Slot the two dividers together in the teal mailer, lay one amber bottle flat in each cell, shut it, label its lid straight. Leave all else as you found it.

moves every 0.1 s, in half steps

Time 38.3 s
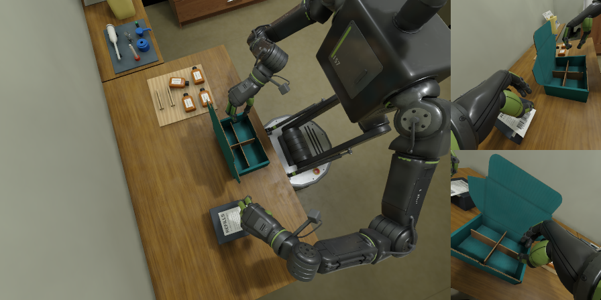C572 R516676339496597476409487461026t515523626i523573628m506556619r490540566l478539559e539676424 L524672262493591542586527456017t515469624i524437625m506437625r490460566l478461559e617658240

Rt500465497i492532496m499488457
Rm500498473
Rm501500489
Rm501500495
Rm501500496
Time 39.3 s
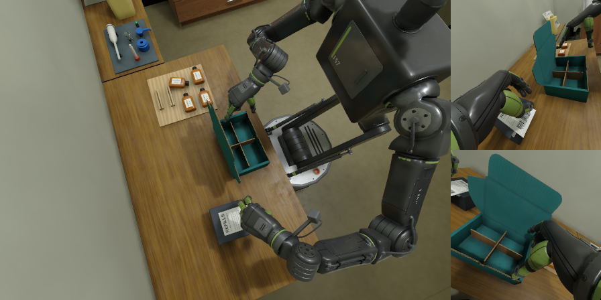C572 R516676340497597476409487461068t515489624i515602625m506543574r490540566l478539559e539676424 L524672261493591542586527456017t515469624i524437625m506437625r490460566l478461559e617658240

R471506544496500499500i500488501
R452512569494500499500t500513500i500489500
R439516591492500499500t500511500i500490500
R431518602492502499500t500512500i500489500
R428518606492502499500t500513500i500489500
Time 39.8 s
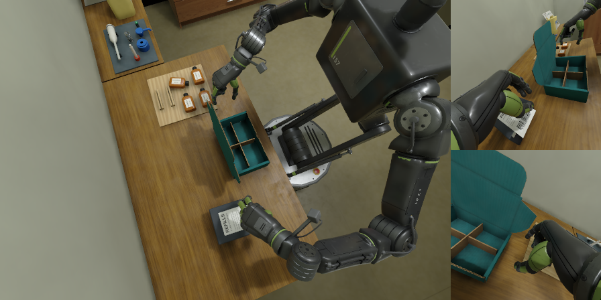C572 R500681361498595470408487463039t515509624i515583626m506543574r490540566l478539559e545672448 L524672262493591542586527456017t515469624i524437625m506437625r490460566l478461559e617658240

R430518606490502498500t500501500i500501500
R432518609490502498500t501507500i501495500m500500499r500500499l501500499e540442591
R436516609492502501500t500502500i500496500m500501500r500500501l501500500
R438514612492502501500i500496500m500501500
R442514612490502500500t500503500i500497500m500500501r500500501l500500501
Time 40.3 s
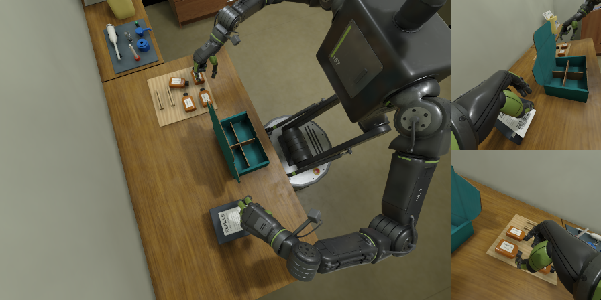C572 R481686390499593462407485465030t515515624i515577626m506544574r490540566l479539559e555657471 L524672262493591542586527456017t515469624i524437625m506437625r490460566l478461559e617658240

R442514612490502500500t500506499i500493499m500500499r500500499l500500499
R444516609490504500500t500501500i500499500m500499500r500500499l500500501
R450520599492504501500t500501500l500500501
R467530570496502501500m500500501l500500501
R487542528i500501500
